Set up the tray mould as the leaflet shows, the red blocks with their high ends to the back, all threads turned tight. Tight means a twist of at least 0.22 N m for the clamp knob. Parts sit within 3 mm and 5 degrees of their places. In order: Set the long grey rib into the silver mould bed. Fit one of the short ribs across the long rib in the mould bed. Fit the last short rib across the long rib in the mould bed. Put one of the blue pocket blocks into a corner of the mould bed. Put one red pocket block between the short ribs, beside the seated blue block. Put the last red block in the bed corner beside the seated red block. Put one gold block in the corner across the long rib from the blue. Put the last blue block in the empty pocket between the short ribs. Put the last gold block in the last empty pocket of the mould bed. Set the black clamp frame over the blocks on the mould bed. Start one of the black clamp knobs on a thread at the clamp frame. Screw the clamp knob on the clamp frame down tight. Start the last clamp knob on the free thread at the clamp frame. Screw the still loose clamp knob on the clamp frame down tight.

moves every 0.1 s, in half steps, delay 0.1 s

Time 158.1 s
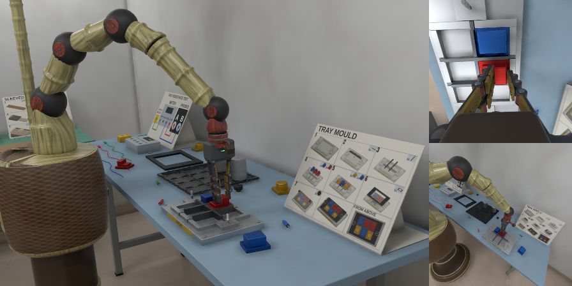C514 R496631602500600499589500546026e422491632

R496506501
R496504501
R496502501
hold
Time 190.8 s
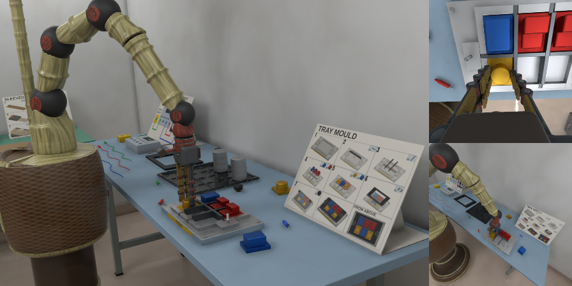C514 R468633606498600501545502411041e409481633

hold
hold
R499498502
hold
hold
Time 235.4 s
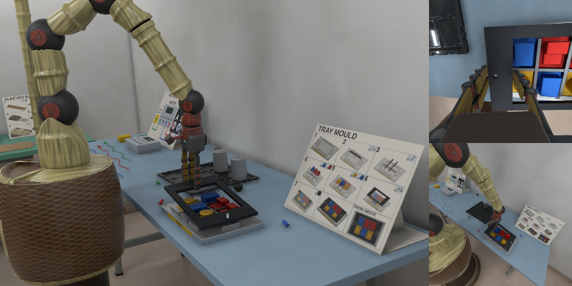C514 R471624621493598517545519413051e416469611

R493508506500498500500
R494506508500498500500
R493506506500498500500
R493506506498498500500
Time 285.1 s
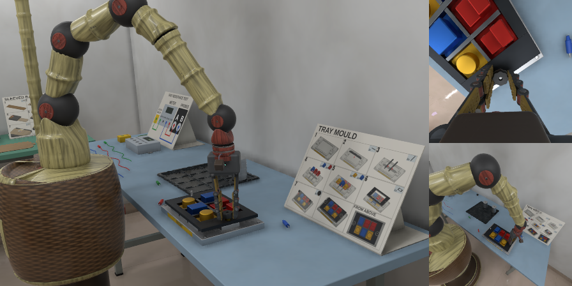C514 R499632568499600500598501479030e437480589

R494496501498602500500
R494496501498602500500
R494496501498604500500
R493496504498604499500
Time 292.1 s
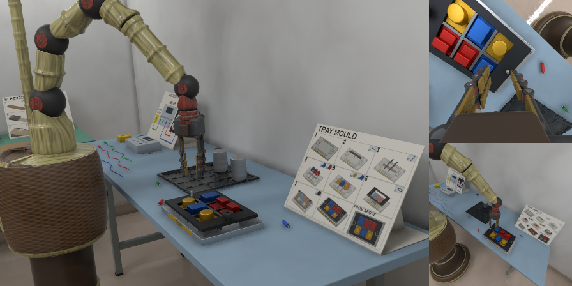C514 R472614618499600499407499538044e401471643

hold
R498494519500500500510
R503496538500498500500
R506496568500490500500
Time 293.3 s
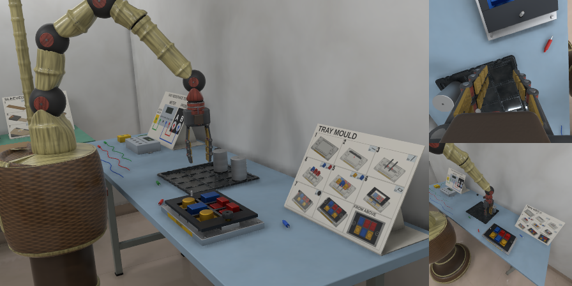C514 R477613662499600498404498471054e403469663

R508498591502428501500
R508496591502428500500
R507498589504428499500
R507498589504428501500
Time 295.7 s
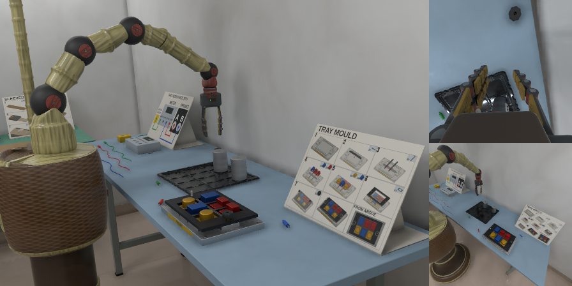C514 R488614775498600498596502526054e414493718

R511508613504434499500
R509520613502448500500
R509530603502462500500
R507540579502478500500
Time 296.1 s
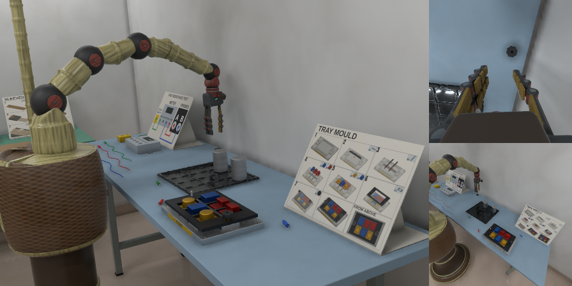C514 R491618798498600498577503564054e417509731

R505542552504490499500
R502536524
R498524509
R498510500
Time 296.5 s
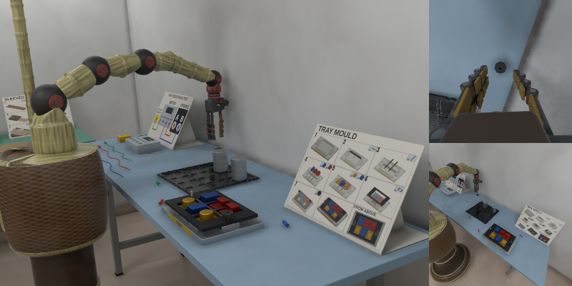C514 R492627808498600498571502570054e419525738

hold
hold
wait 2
R497496495
R496496493
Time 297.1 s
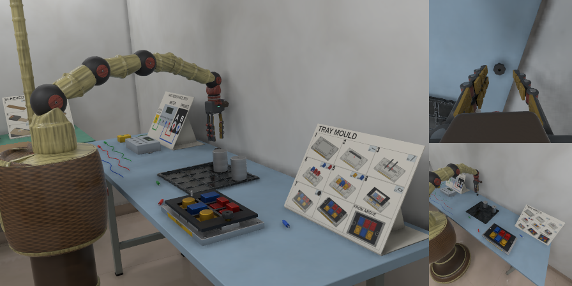C514 R492628809499600499572501570054e419526739

R498496490
hold
hold
hold
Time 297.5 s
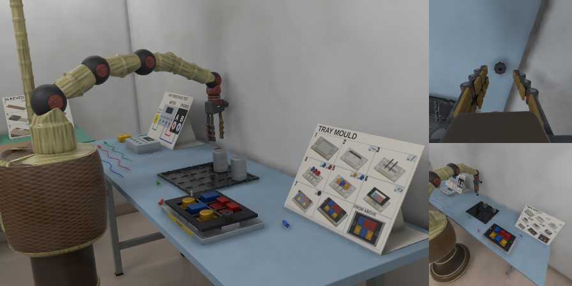C514 R492628808499600499572501570054e419526738

R495514495500498500500
R495534495
R494554493500498500500
R497556495
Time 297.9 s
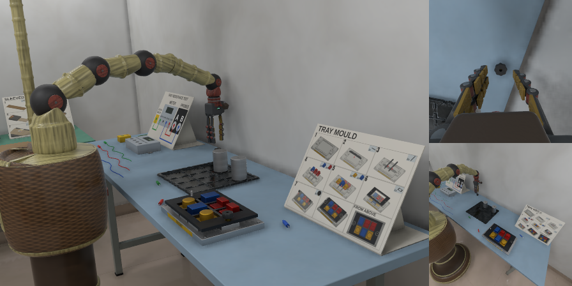C514 R491631808499600499571502570054e420528739

R497546495500498500500
R497528497
R497510497
hold
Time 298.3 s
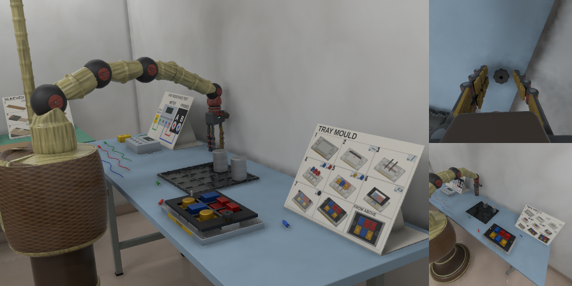C514 R491642808498600499570502571054e421534739

hold
R499496496502500500466
R499496496
hold
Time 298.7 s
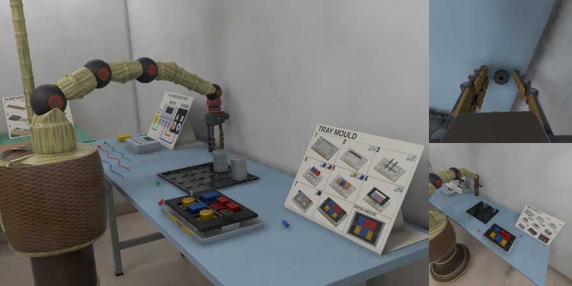C514 R491642807498600499570502571054e421534739

hold
hold
hold
hold
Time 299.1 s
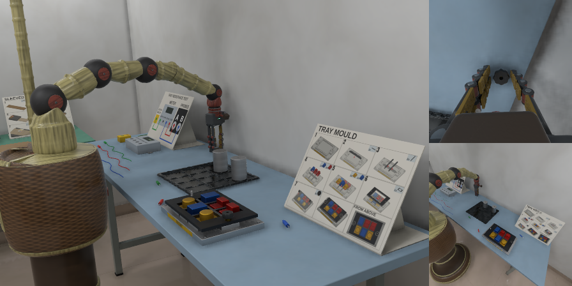C514 R491643807498600499570501571039e421534739

hold
hold
hold
hold
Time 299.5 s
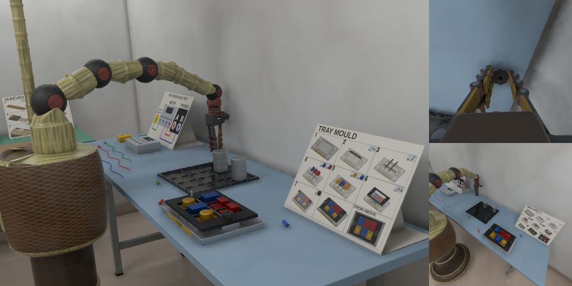C514 R491643807498600500570501571031e421534739

hold
R497476497
R497454497
R498422490
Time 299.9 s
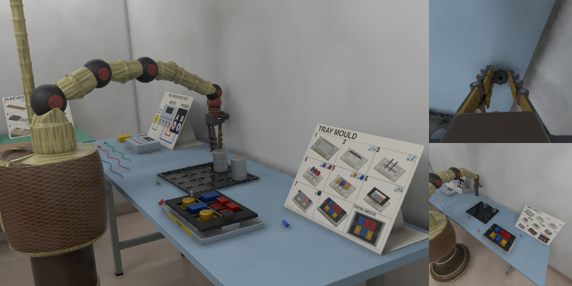C514 R491642807498600499570502571030e421533739

R494408477
R492398452
R488406425498500500500
R485424399
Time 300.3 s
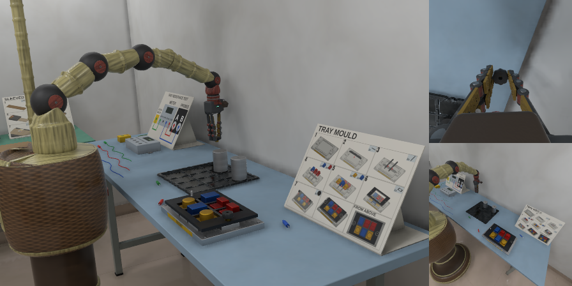C514 R491625803499600500570501571030e418517735

R482444383
R481466373
R481480371
R480490367
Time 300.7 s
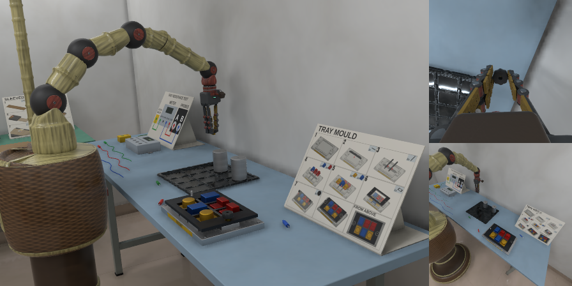C514 R488613781500600500570500571030e414495721

R480494367
R480496367
R480498367
R480498369
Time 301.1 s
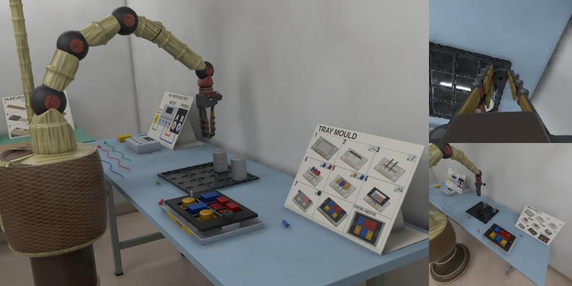C514 R484612754499600500570500571030e410483707

R480496369
R480496369
R480496367
R480496367
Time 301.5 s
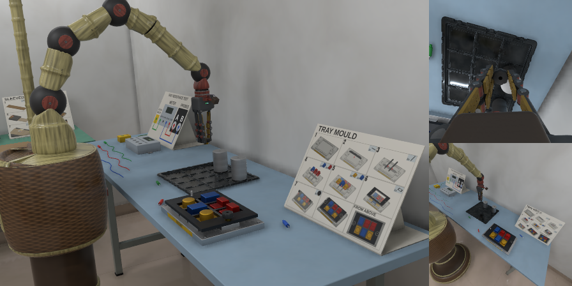C514 R480611727499600500570500571030e406475693

R480496367
R480498369
R480498369
R480498367
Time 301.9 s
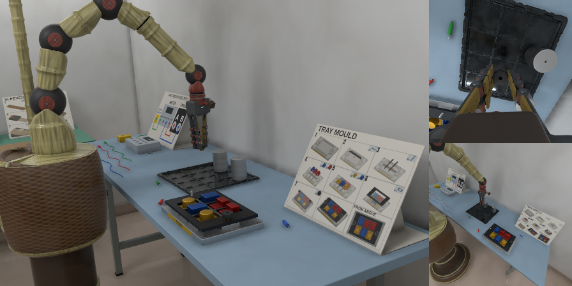C514 R476611701499600501570500571030e402469680

R480496367
R480496369
R480496369496502501500
R480498369
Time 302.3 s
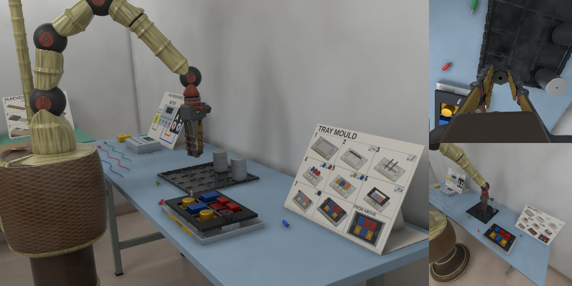C514 R473611674499600501570500571030e399467668

R480498369
R479502373
R479506382
R484510399
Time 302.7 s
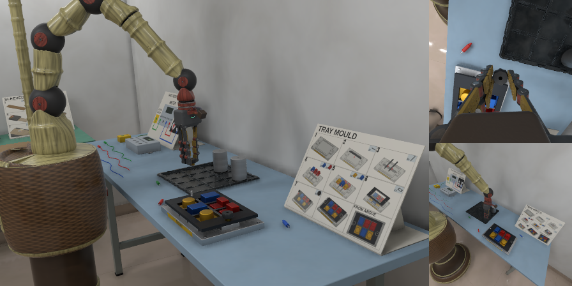C514 R469611647499600500571500571030e397466656

R486514417
R491522445
R494528466
R497528486
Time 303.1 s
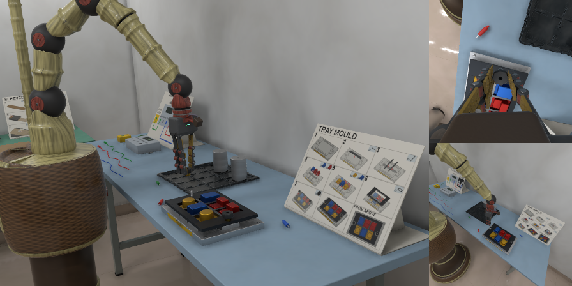C514 R466615629499600500571501571030e398468648

R499524496
hold
R496502501
R496496501
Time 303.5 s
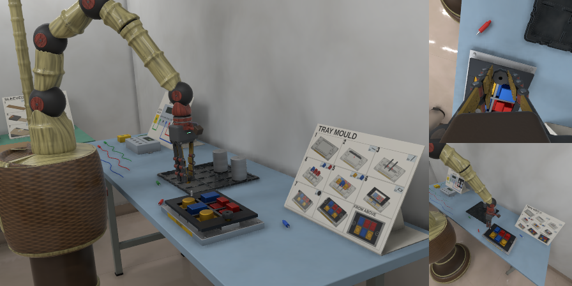C514 R466620628499600499571502571030e401471647

hold
hold
hold
R499496502
R499498504
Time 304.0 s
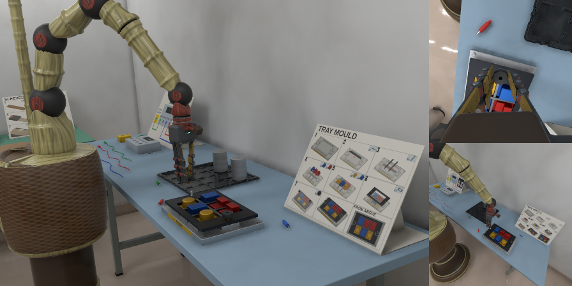C514 R466620627499600499571501570030e401471647

R499498504
hold
hold
hold
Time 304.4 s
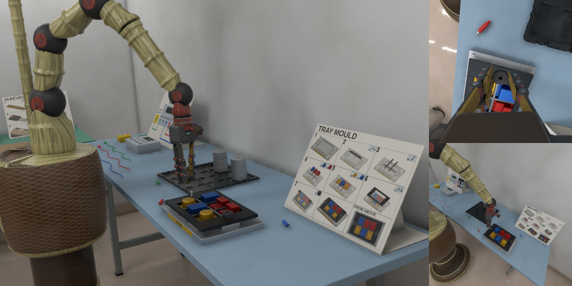C514 R466620628499600499571501570030e401471647

R498498500
R501500498
R503504495
R503504495
R503506495
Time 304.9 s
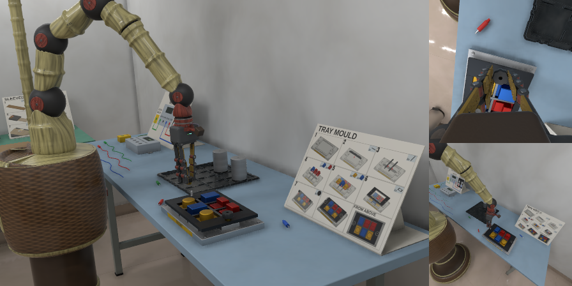C514 R467621627499600499571501571030e402472647

R503504495
R503504495
R503504495
R501506498
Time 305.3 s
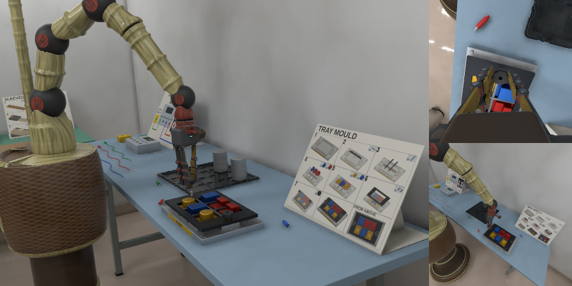C514 R468623626499600499571501570030e404473646

R500508498
R498508500
R498508500
R498508500
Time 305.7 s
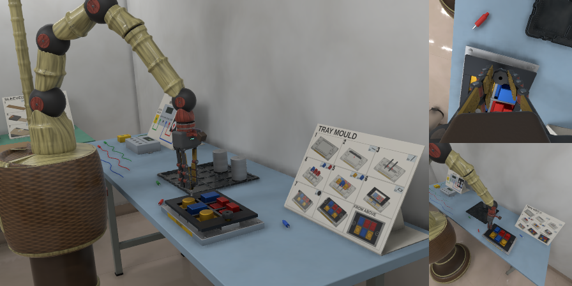C514 R469625626499600499571501570030e405474645

R496508501
R496506501
R498506500
R498508500
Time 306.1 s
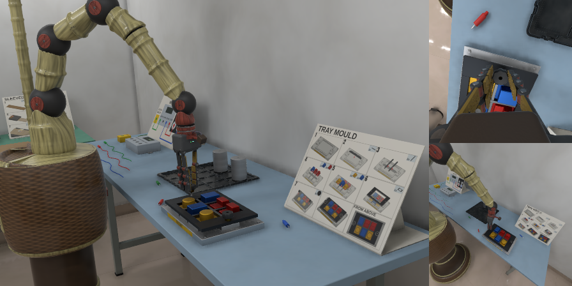C514 R469628626499600499571501570030e406476645

R498508500
R498508500
R498508500
hold
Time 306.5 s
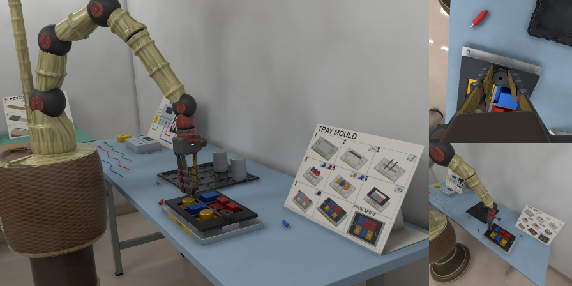C514 R469630626499600499571501570030e407477644

R496502501
hold
hold
R497500503500528500500
R497500503500558500500
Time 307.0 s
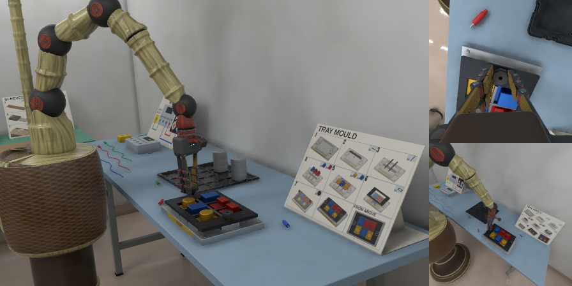C514 R469630626499600500571501570030e408478644

R497500503500586498500
R499500502498604499500
R499500502498614499500
R497500503500616498500
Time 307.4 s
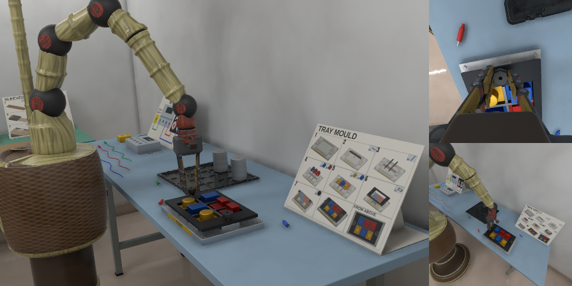C514 R469630626499600500597501523030e408478644

R496500501500616498500
R496500501498614499500
R496500501498614499500
R496500501498616499500
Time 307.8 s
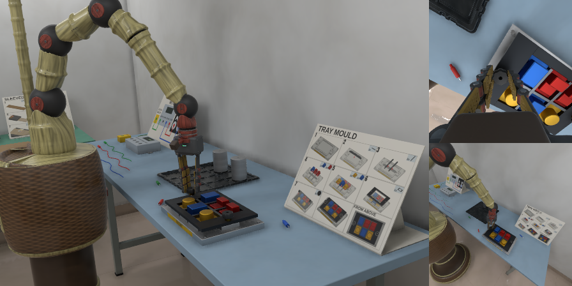C514 R470630626498600500583501444030e408478644

R494500501497616497500
R494500501497616497500
R494500501497616497500
R494500501498616499500
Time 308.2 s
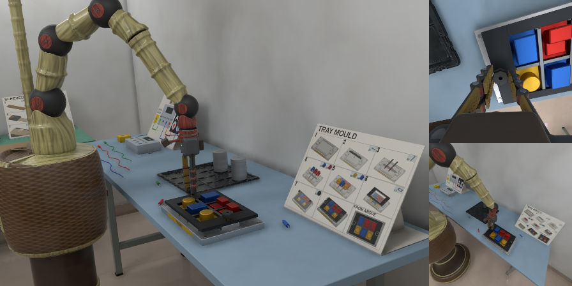C514 R470630625498600500516501401030e408478644

R492500502498614499500
R493500504496614499500
R493500504496616499500
R493500504496616499500
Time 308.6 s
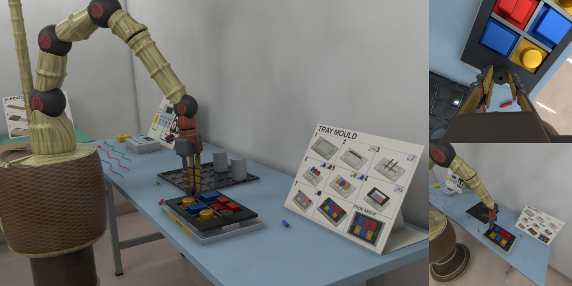C514 R470630625499600500439500421030e408478643

R493500504498616500500
R493500506498616500500
R493500506498616500500
R495500505498614500500
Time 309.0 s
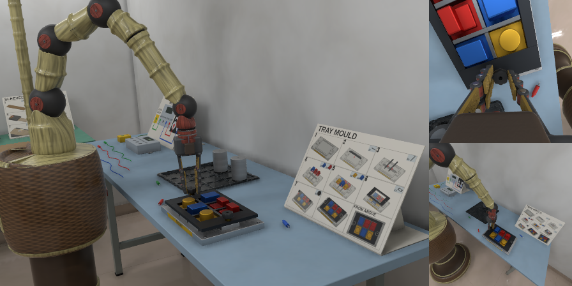C514 R469630624499600500400499491030e408478644

R495500505500614500500
R495500505500616498500
R495500505498616499500
R495500505498612499500
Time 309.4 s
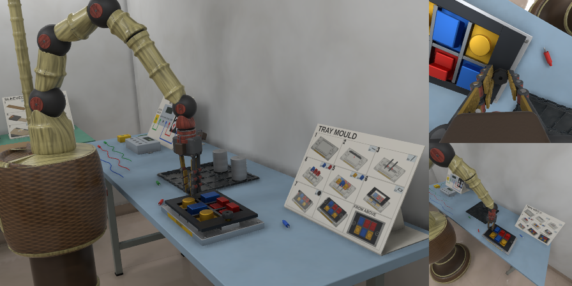C514 R469631624499600500425499567030e408478644

R497500505498598499500
R497500505498578499500
R497500505498544499500
R497500503498518499500
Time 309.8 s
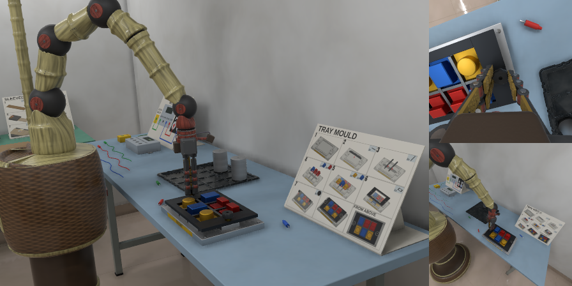C514 R469631625498600500485500599030e408478644

hold
hold
R498496500500500500500
hold
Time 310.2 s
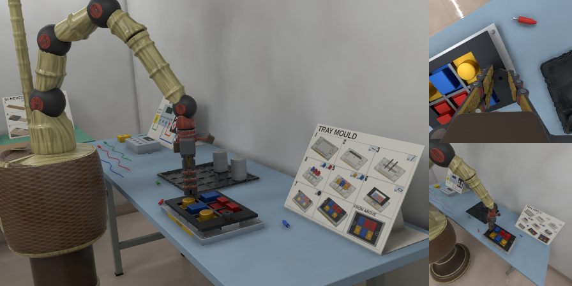C514 R469631625498600500493500600030e408478644

hold
hold
R498496500500500500513
hold
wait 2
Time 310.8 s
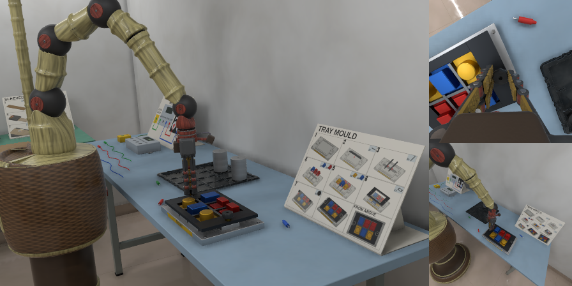C514 R469631625498600500493499600030e408478644

hold
hold
R497498503500498498500
R497498503498476499500
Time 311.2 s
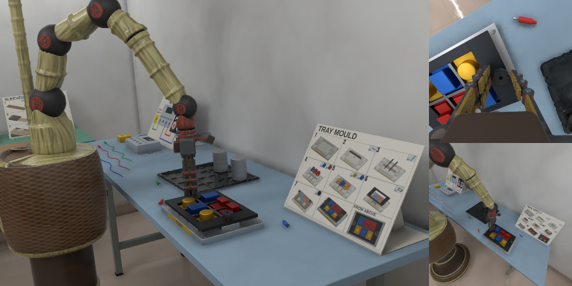C514 R469630625498600500493499600043e408478644

R497500503498448500500
R499498502500420500500
R498498500500400500500
R498496499500388500500
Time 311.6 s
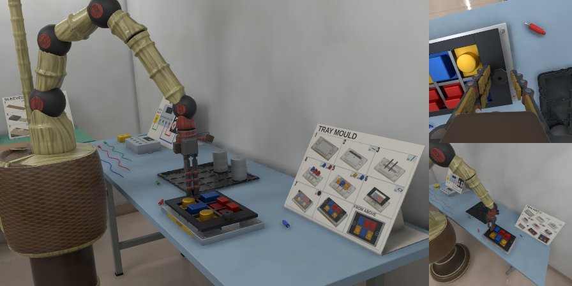C514 R469631625499600499460500592043e408478644

R498496500500384502500
R500496500500384502500
R500498500500384502500
R498498500500384502500
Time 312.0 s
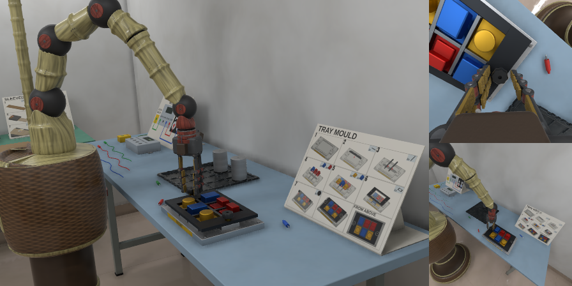C514 R469631625499600499406499534043e408478644

R499496502500386502500
R499496502500386502500
R499496502502384501500
R499496502502384501500
